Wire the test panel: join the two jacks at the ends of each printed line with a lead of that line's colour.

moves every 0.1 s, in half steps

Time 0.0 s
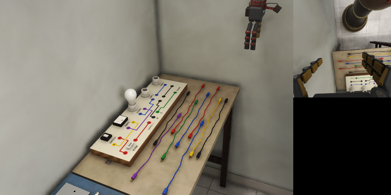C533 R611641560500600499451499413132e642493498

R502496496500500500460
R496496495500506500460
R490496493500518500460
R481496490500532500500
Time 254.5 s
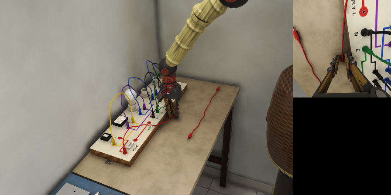C533 R514713531507599509420500559020e569562496

R503496499
hold
hold
hold
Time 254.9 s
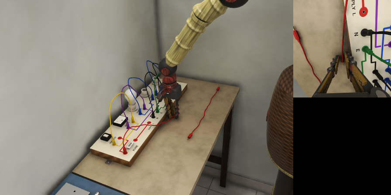C533 R514713531507599509420500559020e569562496

hold
hold
R503496499500500500480
hold
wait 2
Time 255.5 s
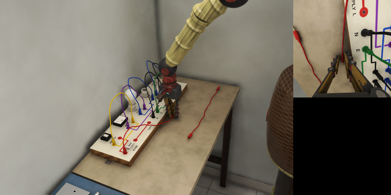C533 R514713531507599509420501559015e569562495

hold
hold
hold
hold
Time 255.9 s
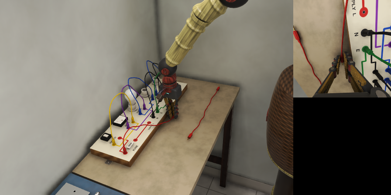C533 R514713531507599509420501559012e569562495

hold
hold
R503474499
R500450496496502502500
R493424477486508513500
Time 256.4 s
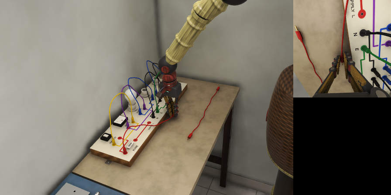C533 R514709530506599508420500560012e570558495

R488418453472514521500
R480426435463518532500
R476444426457520538500
R476460426457524542500
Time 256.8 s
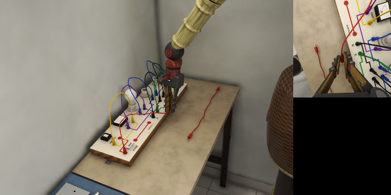C533 R510695518487598487427500569012e579546495

R473468431458526545500
R474476438459528546500
R472482444463528548500e542536499
R472490453467530548500e527538502
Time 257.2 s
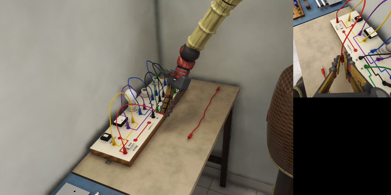C533 R504690505455583467442500581012e590549493

R473496459473532547500
R472504465475536548500e505554499
R470504468478538550500e485556503
R461510472481538549500
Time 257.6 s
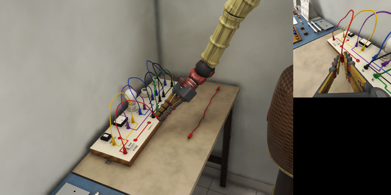C533 R498690498424557469462501593012e591558493

R451516473485538549500e446584494
R432512477489534547500
R420514479493532544500
R403508480495524536500
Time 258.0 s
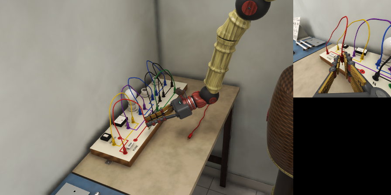C533 R484693493405528485485501599012e581575489

R394510482497516526500
R390506489499510518500
R400508493500506512500
R424508495500504507500e440538493
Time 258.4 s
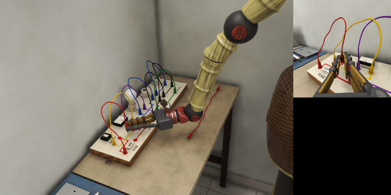C533 R463696491401514493493501600012e572590482

R449510496
R474508497499502502500
hold
hold
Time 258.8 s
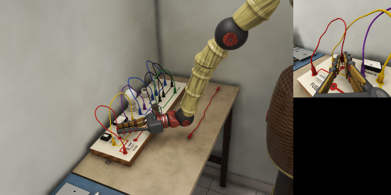C533 R455698490401512494494501600012e565594482

R502494501
hold
hold
R502498501
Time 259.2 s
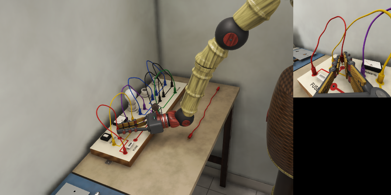C533 R455698490401512494494501600012e565594482

R504502500501500503500
R505508499
R505510499501500503500
R503510499
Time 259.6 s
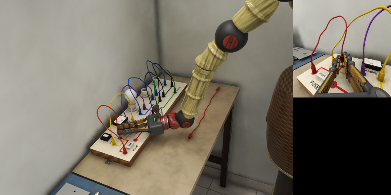C533 R455700490401511494494500600012e565596482

R503508499
R504506500
R502500501
R500500500
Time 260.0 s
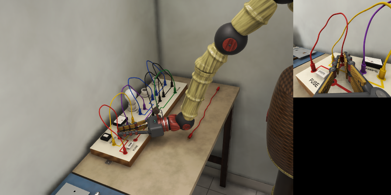C533 R455702490401510494494500600012e565598482

R502498501
R504498500
R504504500
R504510500
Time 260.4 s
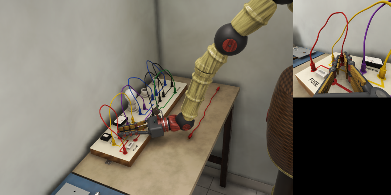C533 R455702490401510494494500600012e565599482

R503510499
hold
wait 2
R502498501
R502498501500498500510
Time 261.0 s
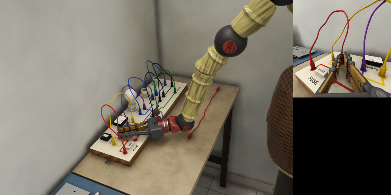C533 R455703490401510494494500600012e565600482

R502496501500498500507
hold
hold
hold
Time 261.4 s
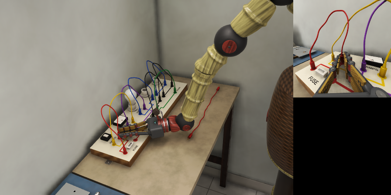C533 R455703490401510494493500600012e565600482

hold
hold
hold
hold
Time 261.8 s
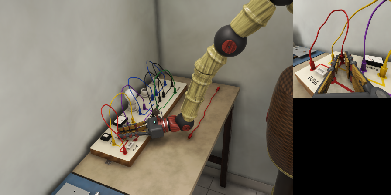C533 R455703490401510494494500600019e565600482

hold
R502494501
R497486501501500494500
R495478501501502487500
R493470500502500485500
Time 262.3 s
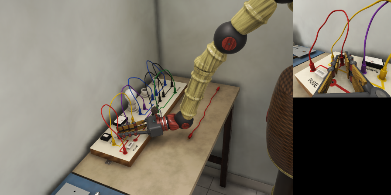C533 R454702490401514494494500600019e565596482

R496476500501500487500
R497482501501500491500
hold
hold
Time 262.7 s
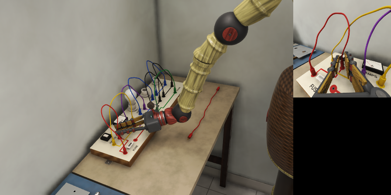C533 R453698490402521494494500600019e564589481

R503498502500500500488
hold
hold
hold
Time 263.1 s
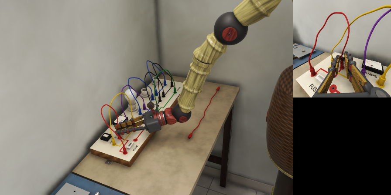C533 R453699490402521494494500600014e564589482

hold
hold
R503498499
R505504499
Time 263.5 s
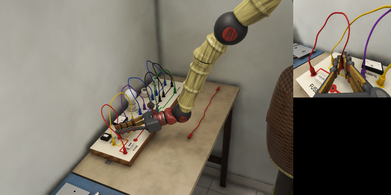C533 R453699490402521494494499600009e564589482

R507514500
R508526498
R511536497
R513542498
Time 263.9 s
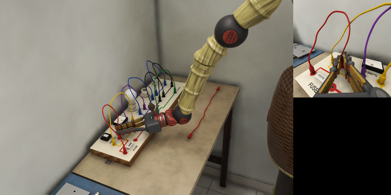C533 R453700490402519494494499600009e564592482

R515540497
R515542497
hold
hold
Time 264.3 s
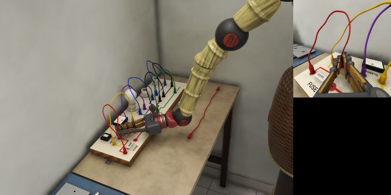C533 R453701490402516494494499600009e563595482

R508520498
R504502500500500488511
R503498499
hold
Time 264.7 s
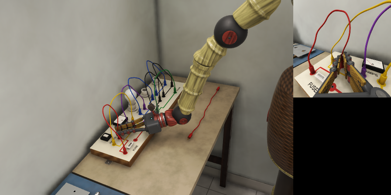C533 R453700490402520494494499600009e564592482

hold
hold
hold
hold
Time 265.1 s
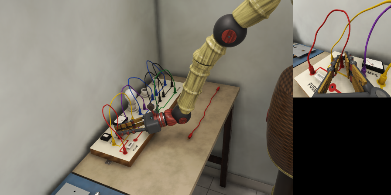C533 R453700490402521494494499600019e564591482

hold
R528494500501500498505
R555488502506496497500
R587476506525484489500
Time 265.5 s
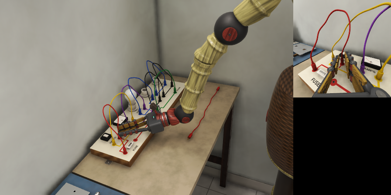C533 R458700490403522494493498600021e566588482

R598464511545472482500
R600460512559462479500
R593464511563456479500
R583466509565450480500
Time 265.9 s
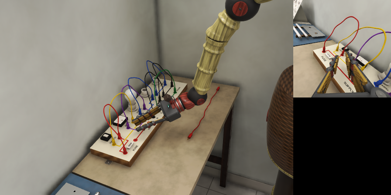C533 R477694492409539483468465588025e575569488

R578470509564448482500
R574470508564444486500
R575472507563440488500
R570472506562438490500
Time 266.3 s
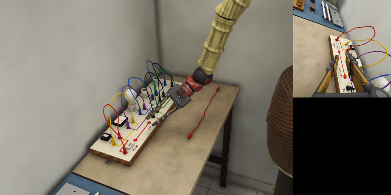C533 R492688493423557472437439548025e584553491

R565474508562436492500
R561478506561434494500
R557482505559432495500
R554486503555430497500
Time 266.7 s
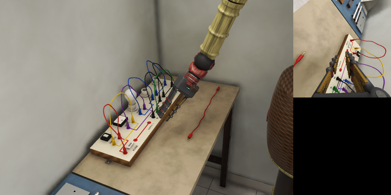C533 R505685494439572469427433489025e590542490

R549488503554428499500
R546492504551426500500
R545492503549424499500
R540496503547422499500
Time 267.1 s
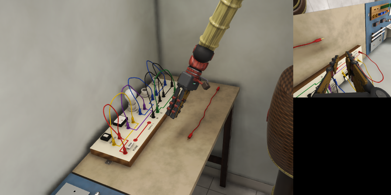C533 R514684494454583469448447433025e592536488

R538498502546422501500
R535502500541420501500
R532502500539420500500
R531506499538418499500
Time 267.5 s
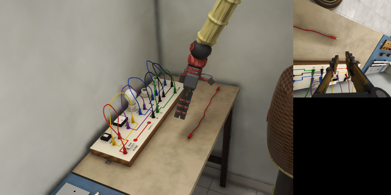C533 R521684494469591474495471405025e592533486

R530510501536418498500
R531516499533416496500
R531522499531416495500
R528532500527416493500
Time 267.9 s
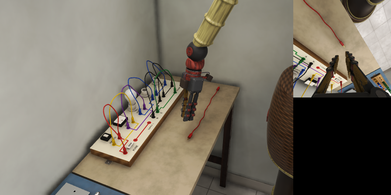C533 R527688494484597482550492414025e589532483

R527546497525420494500
R522566499517434494500e448544502
R517578498512452495500e446552510
R509568501505474499500
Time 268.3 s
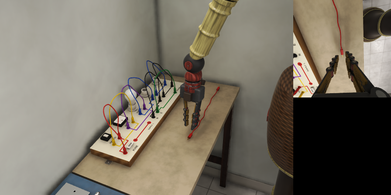C533 R531701494495599490584499446025e580539483

R505548499502488501500
R502520501
hold
hold
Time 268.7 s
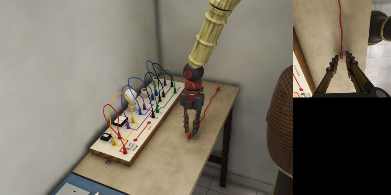C533 R531708494495599490587499451025e578545484

hold
hold
R501504503501502498500
R501510503503502499500
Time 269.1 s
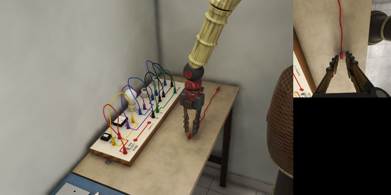C533 R531708494495599490587499450025e577545484

R501518503503502499500
R501520503
R502518501
R503512499
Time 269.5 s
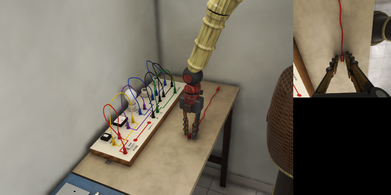C533 R531713494496600492586499449025e575548485

hold
hold
hold
R502500501499500502475
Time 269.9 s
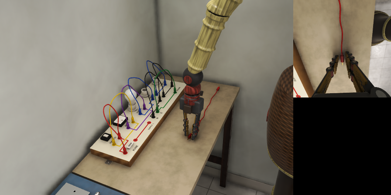C533 R531713494496600492586499449025e575549485

hold
hold
R502500501500500500500
hold
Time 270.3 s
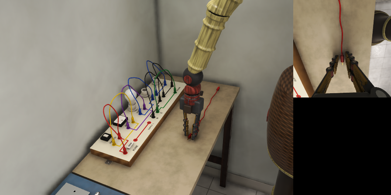C533 R531713494496600492586499449024e575549485

hold
R502498501
hold
hold
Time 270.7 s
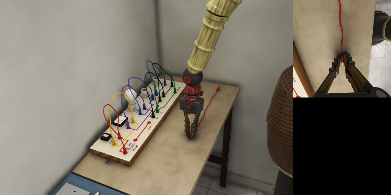C533 R531713494496600492586499449012e575549485

hold
hold
hold
R502474501
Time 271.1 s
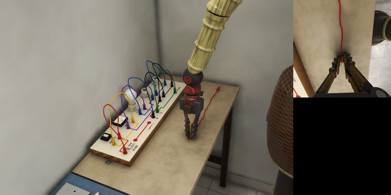C533 R531713494496600492586499449012e575549485

R498450499503496499500
R479432492512480495500
R461430484520462489500
R445440479529450487500
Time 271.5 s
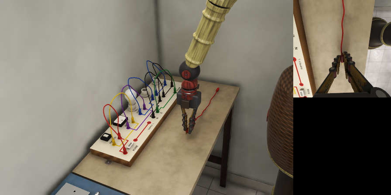C533 R527702493499600498592500461012e575540480

R443456478532446489500
R446468478535446492500
R448470479534448497500
R451472481534448501500
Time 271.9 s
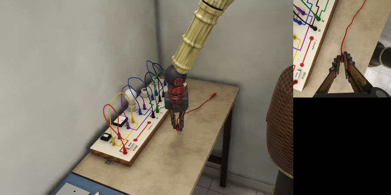C533 R515695489502598522600499497012e571539467

R451476481535446504500
R454480480535446507500
R457482479536448510500
R457484482535450516500
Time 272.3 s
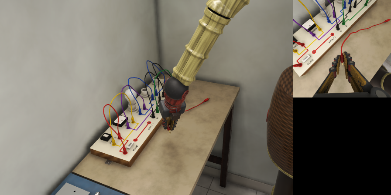C533 R505691485486589543594499534012e574542457

R461488484536452518500
R464494486536452521500e522542471
R466496487536454526500
R467502490536456530500
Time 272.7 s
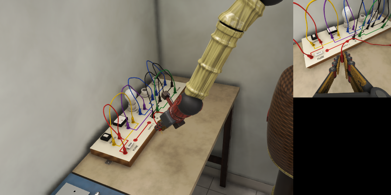C533 R496690481458573554578499562012e580550451

R468504491535458535500
R470508492533460538500
R469512494532460540500
R464516498530462543500
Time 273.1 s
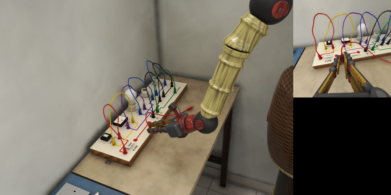C533 R489691479428546552558499582012e580564450

R461516503526464543500
R452516514521470540500e414596533
R445516523516478532500
R445520526512486523500
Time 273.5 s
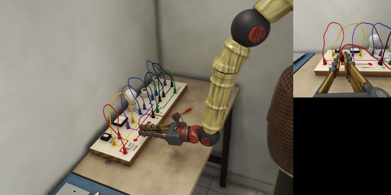C533 R478694480410517540540499592012e568581455

R464524523506492513500
R485508514501498505500
hold
hold
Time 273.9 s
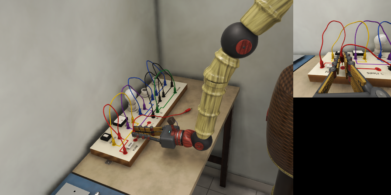C533 R473698483408510537537499593012e565590458

hold
hold
hold
hold
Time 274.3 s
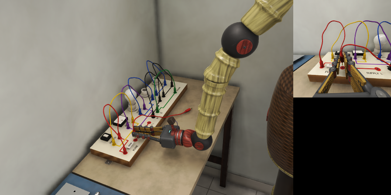C533 R473698483408511537537499593012e565590458

R504502500503500502500
R504508500502500504500
R504512500502500504500
R502510501
